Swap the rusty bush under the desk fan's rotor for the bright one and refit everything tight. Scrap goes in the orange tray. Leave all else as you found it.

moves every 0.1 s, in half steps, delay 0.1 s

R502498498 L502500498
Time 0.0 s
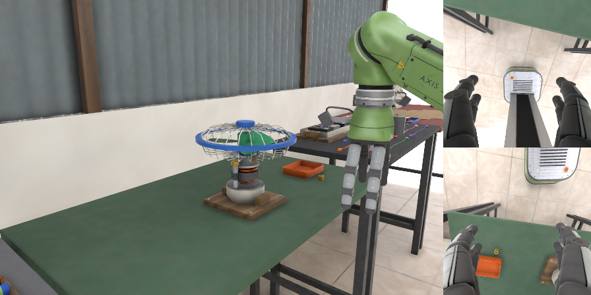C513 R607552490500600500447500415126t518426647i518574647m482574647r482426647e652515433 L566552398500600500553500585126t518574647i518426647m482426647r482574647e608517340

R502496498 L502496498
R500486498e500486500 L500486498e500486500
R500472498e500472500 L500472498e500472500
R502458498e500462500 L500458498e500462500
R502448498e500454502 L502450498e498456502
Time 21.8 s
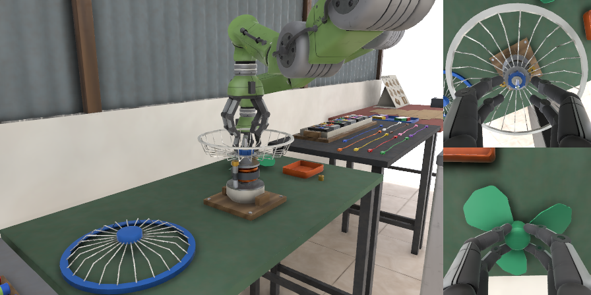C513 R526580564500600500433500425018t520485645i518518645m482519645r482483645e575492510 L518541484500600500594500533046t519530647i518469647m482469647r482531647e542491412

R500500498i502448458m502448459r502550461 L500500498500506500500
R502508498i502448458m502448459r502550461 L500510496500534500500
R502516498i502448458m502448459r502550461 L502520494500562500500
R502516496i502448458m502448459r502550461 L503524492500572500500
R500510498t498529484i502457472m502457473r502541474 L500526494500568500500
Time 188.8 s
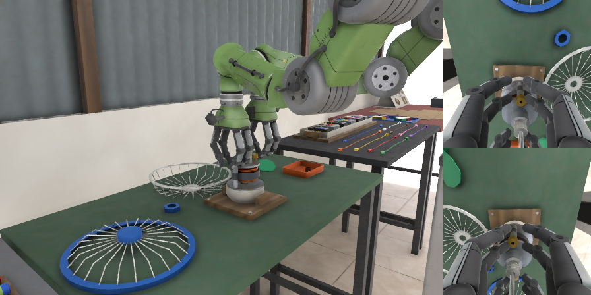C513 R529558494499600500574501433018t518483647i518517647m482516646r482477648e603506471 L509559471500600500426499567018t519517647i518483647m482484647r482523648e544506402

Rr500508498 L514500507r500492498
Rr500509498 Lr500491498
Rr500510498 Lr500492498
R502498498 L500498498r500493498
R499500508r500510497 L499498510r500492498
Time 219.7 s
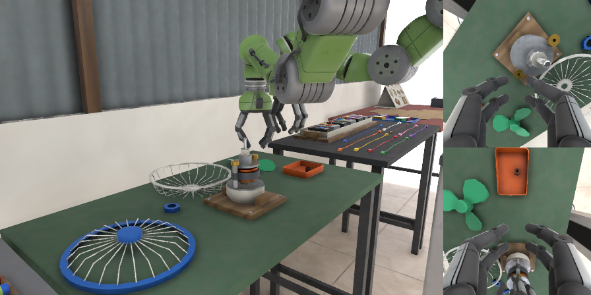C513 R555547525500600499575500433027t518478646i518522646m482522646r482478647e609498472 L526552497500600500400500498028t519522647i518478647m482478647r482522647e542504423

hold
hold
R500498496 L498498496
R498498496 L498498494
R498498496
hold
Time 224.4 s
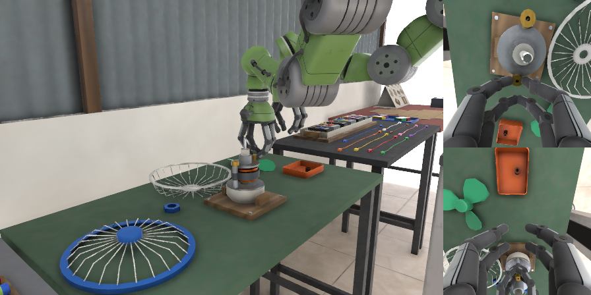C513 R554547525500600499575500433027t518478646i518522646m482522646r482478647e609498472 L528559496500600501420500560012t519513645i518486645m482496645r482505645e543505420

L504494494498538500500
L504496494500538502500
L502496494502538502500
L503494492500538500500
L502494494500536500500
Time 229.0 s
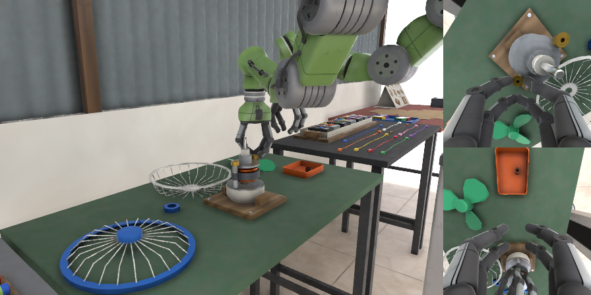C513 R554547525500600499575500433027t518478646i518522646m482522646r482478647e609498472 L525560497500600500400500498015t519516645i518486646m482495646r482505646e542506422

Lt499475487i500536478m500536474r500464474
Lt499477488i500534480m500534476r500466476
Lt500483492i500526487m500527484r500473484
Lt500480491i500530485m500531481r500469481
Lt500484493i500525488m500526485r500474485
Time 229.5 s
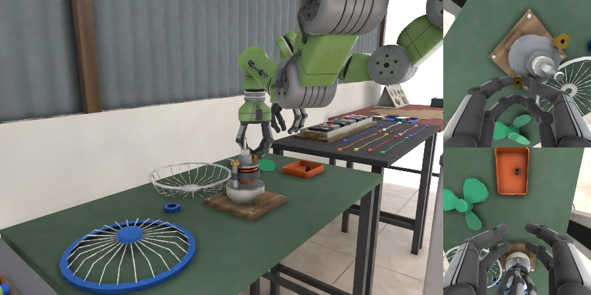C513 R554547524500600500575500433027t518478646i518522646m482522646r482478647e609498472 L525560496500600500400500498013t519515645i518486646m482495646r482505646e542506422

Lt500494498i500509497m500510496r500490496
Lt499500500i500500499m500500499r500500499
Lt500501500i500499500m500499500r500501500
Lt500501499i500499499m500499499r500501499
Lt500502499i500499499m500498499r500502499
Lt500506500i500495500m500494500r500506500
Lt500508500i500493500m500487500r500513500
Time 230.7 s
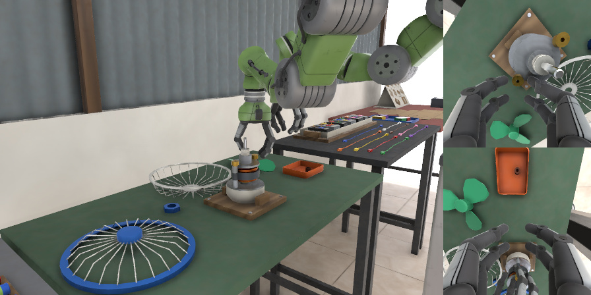C513 R554547525500600499575500433027t518478646i518522646m482522646r482478647e609498472 L525559497500600500400500498029t519522646i518478647m482478647r482522647e542506422

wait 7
L500494498
L500476498
L500452496
L495428490500502500500
R497498492500498500500 L485416481500506500500
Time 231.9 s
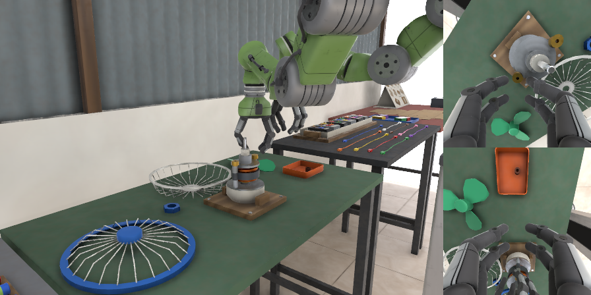C513 R554547525500600499575500433027t518478646i518522646m482522646r482478647e609498472 L525552496500600500400500498028t519522646i518478647m482478647r482522647e542504422

R474490464500486500500 L468428466500514500500
R448482435500474500500 L451452451500522500500
R437478420500470500500 L436476434498528500500
R435478418500468502500 L427494425498532500500
R435478418500468502500 L423506421498534500500
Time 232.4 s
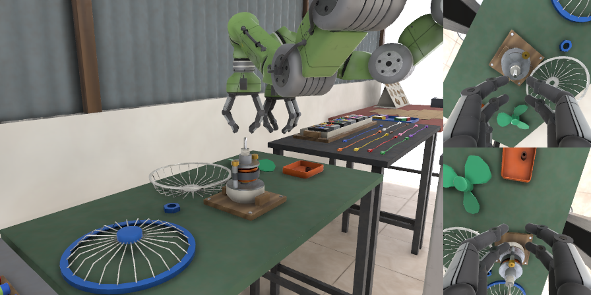C513 R544544511500600500586500448027t518478646i518522646m482522646r482478647e607497471 L513539484500600501401500517028t519522646i518478646m482478647r482522647e539500414

R435478420500468500500 L423512423500534502500
R437480420500468500500 L423514423500534502500
R437484420498468502500 L423518423498534502500
R437488420498468502500 L425518423498534502500
R435496420498468502500 L427518423498534502500
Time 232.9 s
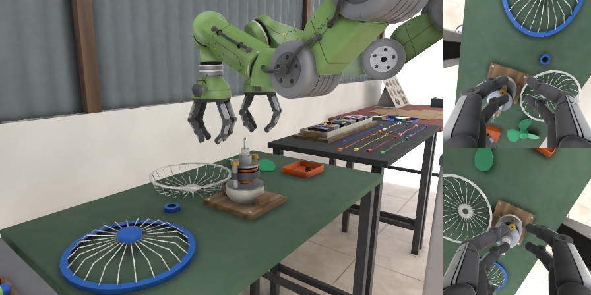C513 R528539492500600500596500473027t518478646i518522646m482522646r482478647e599495471 L494542466500600501410500544028t519522646i518478646m482478647r482522647e538500406

R439504424500470502500 L425516425500534502500
R444514430500472502500 L430516429500530502500
R459542447498478502500 L457510455498518502500
R478564471498488502500
R493556490 L502498500500502502500
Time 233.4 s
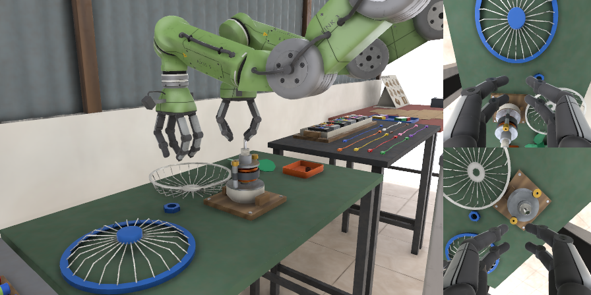C513 R512543472500600500600500500027t518478646i518522646m482522646r482478647e588495468 L476546448501600500425500566028t519522646i518478646m482478647r482522647e536499402

R500532498
R504514502500500502500
R504508502
R502504500 L502500498
hold
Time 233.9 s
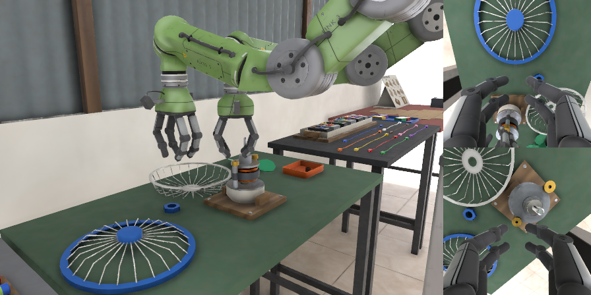C513 R511552471500600500600500502027t518478646i518522646m482522646r482478647e587498468 L476546448500600500426500567028t519522646i518478646m482478647r482522647e536499402

hold
hold
hold
hold
R504498500 L504498502
R506500502
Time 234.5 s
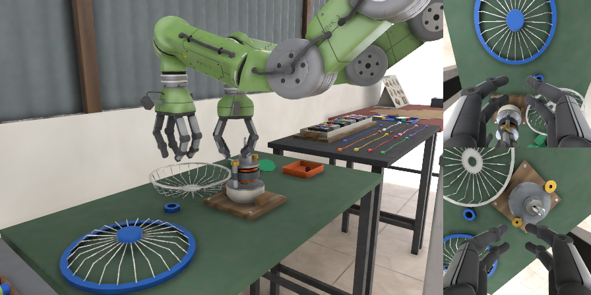C513 R511552471500600500600500502027t518478646i518522646m482522646r482478647e587499468 L476546448500600500426500567028t519522646i518478646m482478647r482522647e536499402

hold
hold
hold
R502518500
R502536502
R502532502 L502498500
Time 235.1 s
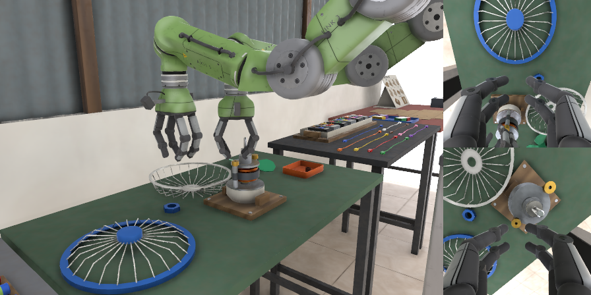C513 R511554471500600500600500502027t518478646i518522646m482522646r482478647e588499468 L476546448500600500426500567028t519522646i518478646m482478647r482522647e536499402

R502516500t500503500i500498500m500498500r500503500
R502508500t500505500i500496500m500496500r500505500
R504506500i500496500r500505500
Rt500505500i500496500m500496500r500505500
R502500498t501500500i500496500m500496500r500505500
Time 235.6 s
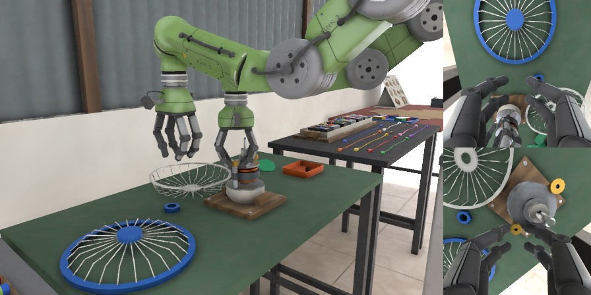C513 R511559472500600500600500502020t518482647i518519646m482519646r482482647e588501468 L476546448500600500426500567028t519522646i518478646m482478647r482522647e536499402

Rt500499500i500496500m500496500r500505500
Rt500499500i500496501m500496501r500505500
Ri500501500m500496500r500506500
Ri500501500m500495500r500506500
Rm500495500r500506500
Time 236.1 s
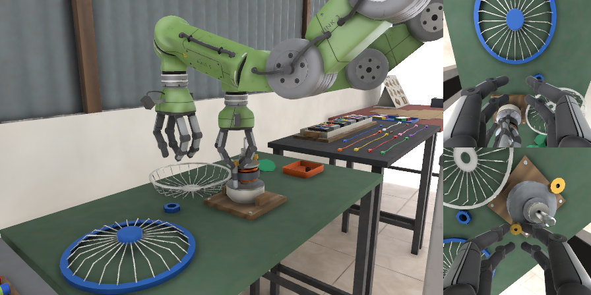C513 R511559472500600500600500502018t519482647i518515647m482513647r482489647e588501468 L476546448500600500426500567028t519522646i518478646m482478647r482522647e536499402

Rm500495500r500505500
Rm500495500
Rt500501500i500499500m500497500
Rt500516494i500478491m500479489r500522488
Rt500530484i500460475m500462472r500539470
Rt500538475i500451460m500453456r500548454
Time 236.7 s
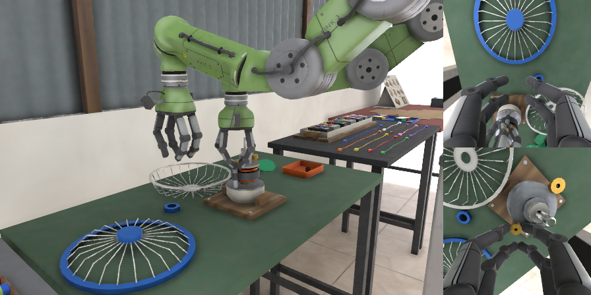C513 R511559472500600500600500502015t519483647i518514646m482507647r482496647e588501468 L476546448500600500426500567028t519522646i518478646m482478647r482522647e536499402

R502498500i500452462m500454459r500547456
R502498500500502500500t499536476
R500496500500512500500t499535477
R500496500500524500500i500452462
R498496500500532500500
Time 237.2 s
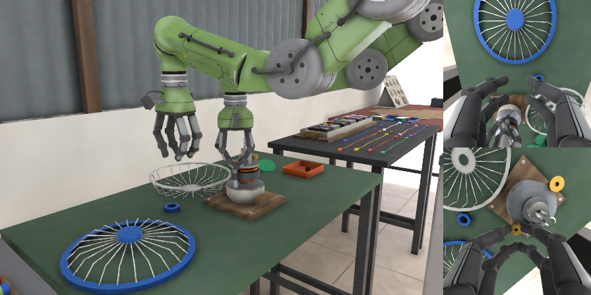C513 R511559472500600500600500495011t518485645i518513646m482506645r482497646e588501468 L476546448500600500426500567028t519522646i518478646m482478647r482522647e536499402

R498496500500532500500
R498496500500532500500
R498496500500532502500
R498496500502534502500
R498496502502534500500t502528485i500461474m500462472r500538470
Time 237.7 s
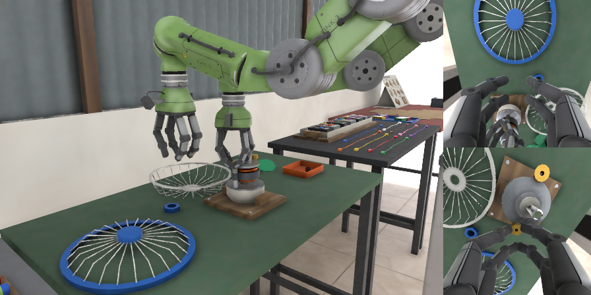C513 R509559472500600499594500466011t516486645i518513646m482506645r482497646e587502468 L476546448500600500426500567028t519522646i518478646m482478647r482522647e536499402

R498496502500534500500t501510496i500485494m500485493r500515492
R498496502500530500500t500499500i500500501m500500501r500500501
R500498502500520500500i500501500m500501500r500499500
Rt500499499i500501499m500501499r500499499
Rt501499500i500501499m500501499r500499499
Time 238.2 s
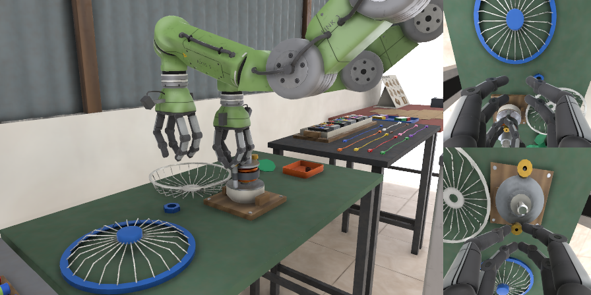C513 R508559472500600500583500444016t516483646i518516647m482508647r482494647e586502469 L476546448500600500426500567028t519522646i518478646m482478647r482522647e536499402

Rt501495500i500504500m500506500r500494500
Rt502491500i500508500m500512500r500487500
Rt501493500i500506500m500512500r500485500
Rt501498500i500503500 Lm500501500r500499500
Rt500502501 L495508518500482500500t500499500i500502500m500503500r500498500
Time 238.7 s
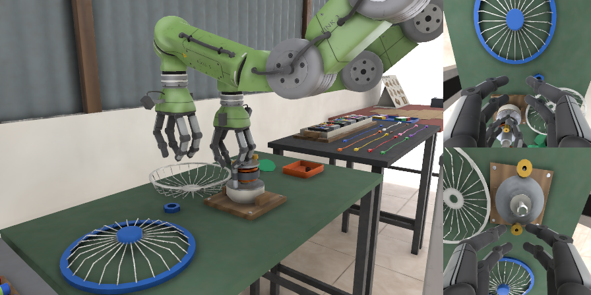C513 R508559473500600500583500444032t518475646i518522646m482519646r482482646e585502469 L476546448500600500426500567028t519522646i518478646m482478647r482522647e536499402

Rt500503501 L483524545500452500500t500491498i500513496m500514496r500486496
R502486500 L474532562500434500500t500498500i500502500m500502500r500498500
R502464500 L470534568500430500500t500493498i500510497m500510497r500489497
R499442508500506500500t500501500i500499500r500501500 L472534568500430500500t500502501i500496502m500495502r500505502
R499426522500516500500t500509497i500487496m500488496r500513496 L474534566502428502500m500495501
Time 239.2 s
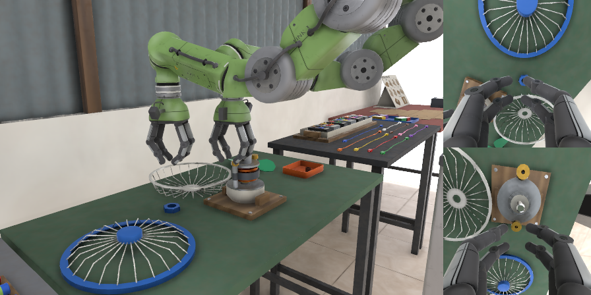C513 R508554473500600500583500444029t518478647i518522646m482522646r482478647e586501469 L470554462501600499403501524014t519516645i518486645m482487645r482513645e528502410

R498424538500530500500t500503500i500498500m500498501r500503500e481466515 L474534566502428502500
R495434552500540500500t500507498i500491497m500491498r500509497e477464519 L472534566502428502500
R492462568500552498500t500515494i500480492m500480492r500520491 L472534568502430502500r500501500
R489494581500562498500t500498501i500503502m500503501r500496502 L472534568502430500500
R486522589500566500500i500509504r500490504 L472534566502432500500
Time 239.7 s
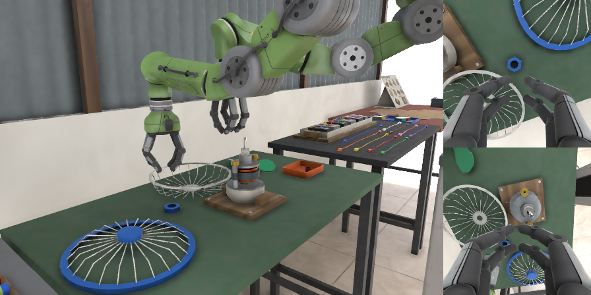C513 R506539486500600500557500418000t518492642i518506641m482507642r482494641e581494472 L462564480500600499409500459021t519519646i518481647m482481646r482519647e517500424

R486544587500564500500 L474534560502436502500
R489552583500564500500 L481528543502452502500
R491552584502564500500 L493520520502476502500
R491552582502564500500 L502514504
R489554581502564502500 L504508498
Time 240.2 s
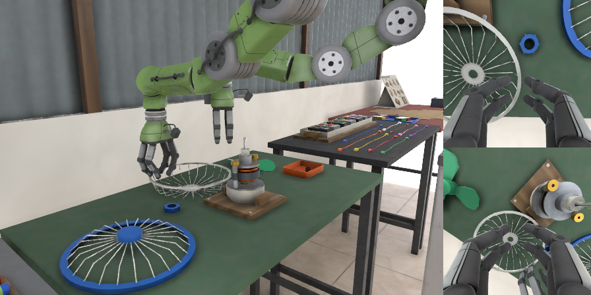C513 R502552510501600499500499400021t518481647i518518647m482519646r482481646e575497482 L456572491500600499433500426021t519519646i518481647m482481646r482519647e508492436

R489554583502564502500 L502504498
R487554583502564502500
R487552579502562502500
R489550575502558502500
R493540552502540502500
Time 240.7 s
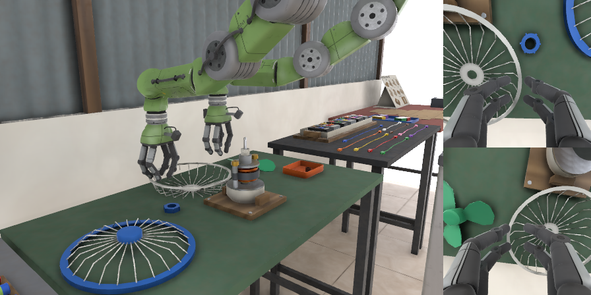C513 R499567533501600499443499418021t518481647i518519647m482519646r482481646e566494494 L456573491500600500433500426021t519519646i518481647m482481646r482519647e508492436

R499526520502518502500
R502516502
R502508496
R502504496
hold
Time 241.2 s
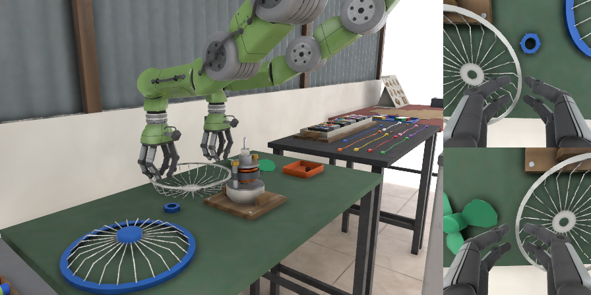C513 R498573538500600500433500426021t518481647i518519647m482519646r482481646e562491499 L457573491500600500433500426021t519519646i518481647m482481646r482519647e508493436

hold
hold
hold
L502496496
R502496496
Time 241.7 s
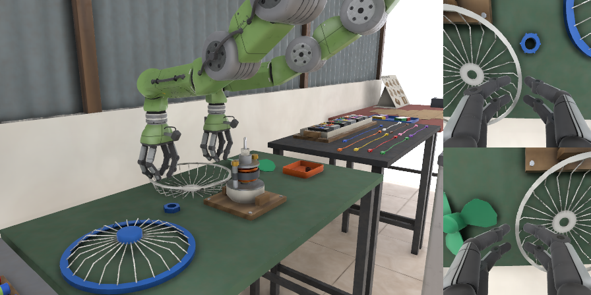C513 R498573538500600500433500426021t518481647i518519647m482519646r482481646e562491499 L456573491500600500433500426021t519519646i518481647m482481646r482519647e508493436

hold
hold
R502500498 L500502496
R500516496 L498516494
R500532494 L498530494
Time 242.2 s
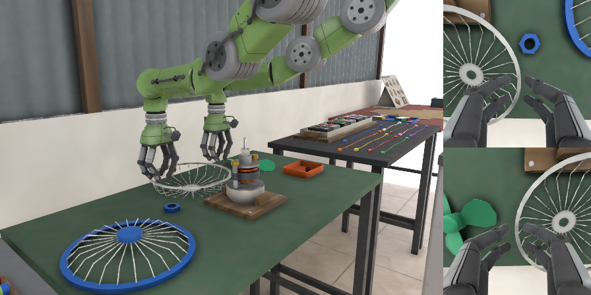C513 R498573538500600500433500426021t518481647i518519647m482519646r482481646e562491499 L456574491500600500433500426021t519519646i518481647m482481646r482519647e508493436

R500534496 L498534496e483478515
R502528498t500503500i500497500m500498500r500503500 L500530498t500498500i500503500m500502500r500497500
R502520498t500505500i500495500m500496500r500505500 L502520498t500495500i500505500m500505500r500495500
R504514498t500505500i500495500m500496500 L504512498i500505500r500495500
R504504498t500505500i500495500m500496500r500505500 L504504498t500495500i500505500m500505500r500495500
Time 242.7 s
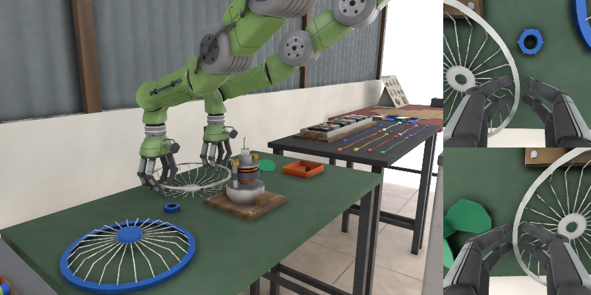C513 R497582537500600500433500426013t518486647i518515647m482516646r482485647e557485501 L455582491500600500433500426014t519515646i518485647m482484647r482515647e505489439

Rt500505500i500495500m500496500r500505500 Lt500495500i500505500m500505500r500495500
Rt500505500i500495500m500496500r500505500 Lt500495500i500505500m500502500r500495500
Rt500505500i500499500m500495500r500505500 Lt500495500i500505500m500499500r500494500
Rt500505500m500495500r500505500 Lt500495500i500505500r500494500
Rt501500500m500495500r500505500 Lt500497500i500501499m500501499r500497499
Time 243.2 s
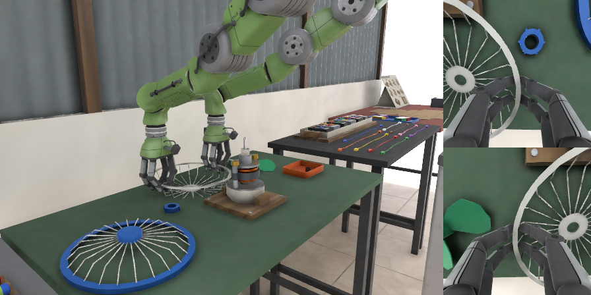C513 R497582537500600500433500426004t518492647i518512647m482511646r482491647e557485501 L456582491500600500433500426001t519508647i518491647m482486647r482508647e505489439

Rm500495500r500504500 Lt500498498i500505497m500507498r500496497
Rt500502499i500497499m500499500r500501500
Rt500507498i500492497m500495497r500506497 Lt500497498i500506498m500507498r500497498
Rt500506498 L502496496r500496499
Rm500496498r500505497 Lt500496499i500506498m500506498r500495498
Rr500504498 Lt500495499i500506498m500507498r500493498
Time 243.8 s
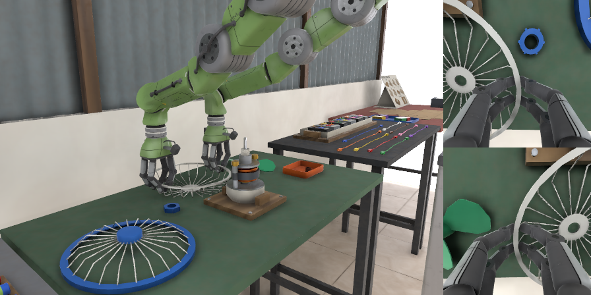C513 R497583537500600500433499426002t519494647i518512647m482507646r482495646e557485501 L456583491500600500433500426000t519507646i518494646m482488646r482505645e505489439

Ri500492497m500495498r500505498 Lt500494498i500507497m500509497r500493497
R506494496t500505498i500491496m500494497r500506497 Li500508497m500510497r500492497
Lt500494497i500509496m500510496
Ri500490497r500507497
Rt500506497i500490496m500493497r500508496
Ri500488496m500492497r500509496 L502498498500498500500
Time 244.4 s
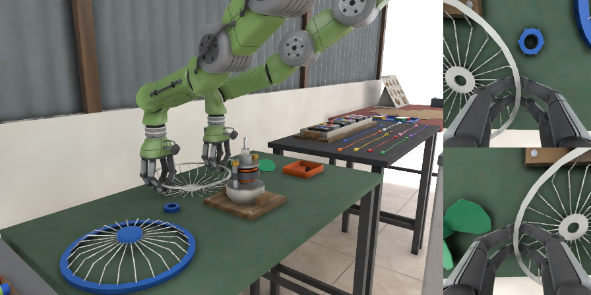C513 R497582537499600500433499426001t519494647i518512647m482507646r482495646e558486501 L456583491500600500433500426000t519506646i518495646m482489646r482504646e505489439

R504486498i500488495 L502486498
R506466498 L502466496
R508440495 L506440494
R513412491 L511412491m500511496
R517396489 L515396487
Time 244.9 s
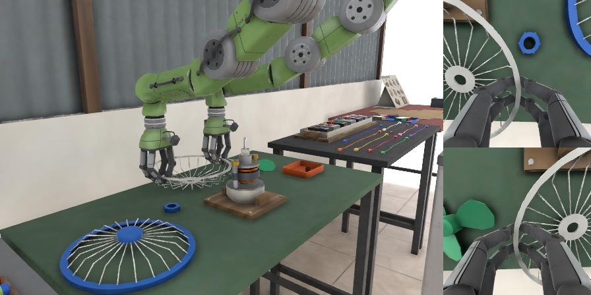C513 R498573537499600500433499426001t519495646i518511647m482507646r482495646e562491498 L456574490500600500433500426000t519507646i518495646m482488646r482504646e507492436

R519394489 L517394487
R525400484 L523398483
R534406476 L534404476
R544410469 L544410467
R552412465 L553412461
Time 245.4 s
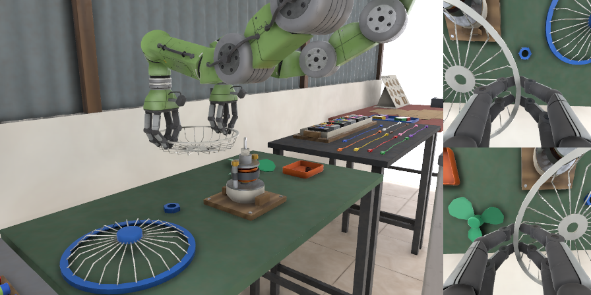C513 R504546532499600500433499426001t519495646i518511647m482507646r482495646e570494493 L462547486500600501433500426000t519507646i518495646m482488646r482504646e514494430

R561424460 L561422456
R569440452 L567438450
R578460445 L576460445
R584478441 L582480441
R588490440 L586490437
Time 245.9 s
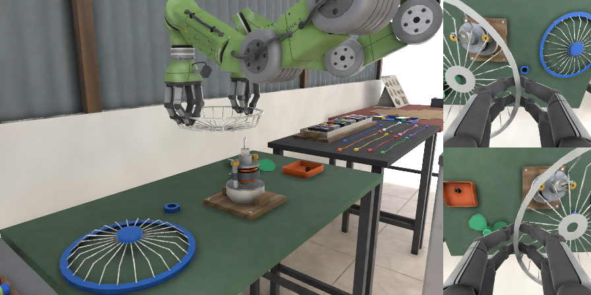C513 R522530519498600500433499426001t519495646i518511647m482507646r482495646e584494484 L480531473499600501433500426000t519507646i518495646m482488646r482504646e526494419

R588494440 L588494438
R571500450 L571500448
R542510471 L542508469
R517514489 L517512487
R504512500 L502512498
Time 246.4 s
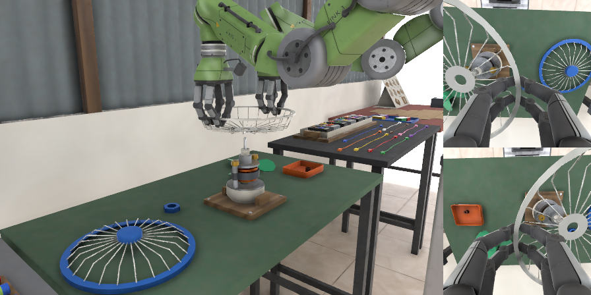C513 R540530507499600500433499426001t519495646i518511647m482507646r482495646e602495473 L498530461500600501433500426000t519507646i518495646m482488646r482504646e540495403

R500508502 L498508500
hold
L502500496
R506498496
Re510452495 Le509454489
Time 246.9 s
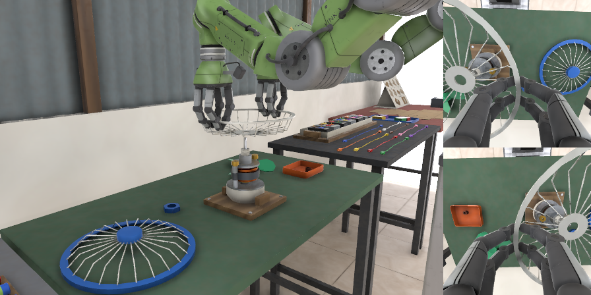C513 R539531508499600499433499426001t519495646i518511647m482507646r482495646e603496473 L497532461500600500433500426000t519507646i518495646m482488646r482504646e541496403

hold
hold
hold
R498512500 L498510498
R498524498e502508498 L496524496r500494497
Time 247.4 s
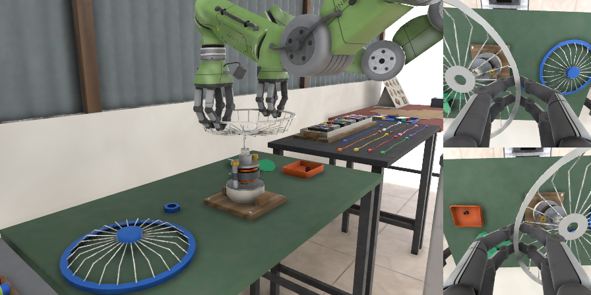C513 R539533507499600499433499426001t519495646i518511647m482507646r482495646e603497473 L497533461500600500433500426000t519507646i518495646m482488647r482504646e542491402

R500532496e506508496 L498532496e500508498
R504536496e508510497 L500534498
R504530498 L502530498
R504524500 L502524498
R502518500 L500516498
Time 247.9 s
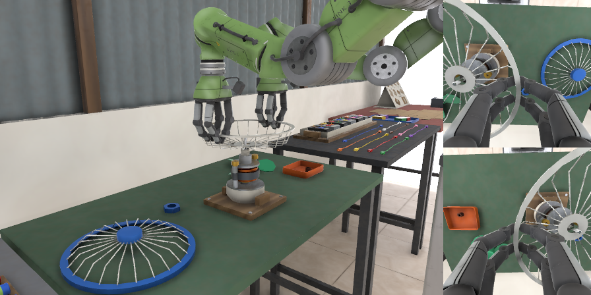C513 R539540507500600499433499426001t519495646i518511647m482507646r482495646e604499472 L497541461500600500433500426000t519507646i518495646m482488647r482504646e542494401

R502516500 L500514498
R502514500 L500514498
R502516498 L500514498
R504518498 L502516498
R504516500 L502516498
